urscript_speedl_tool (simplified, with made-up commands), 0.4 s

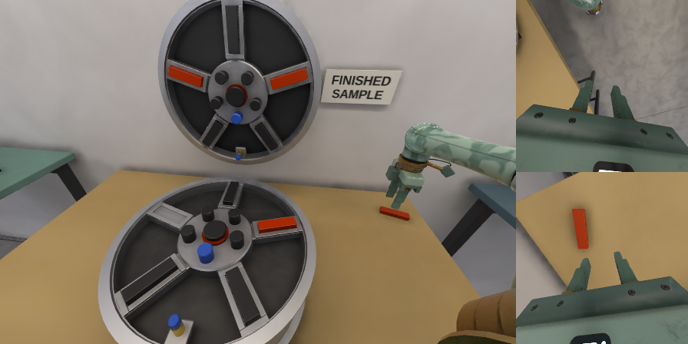R 436 428 476, 0 100 -1, -23 -1 -97, 44. L -503 259 -78, 0 100 -1, -67 0 -74, 35. Base. Head -32 34. Camera 527, 0 56 83, 100 0 0

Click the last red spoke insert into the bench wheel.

right: speedl(in_tool([0.100, -0.080, 0.085, 0.01, 0.00, 0.45]), a=5)
right: rq_move(153)
left: speedl(in_tool([0.000, 0.000, 0.000, 0.00, 0.00, 0.00]), a=5)
left: rq_move(174)
set_base([0.000, 0.000, 0.000])
set_head([0.00, 0.00])
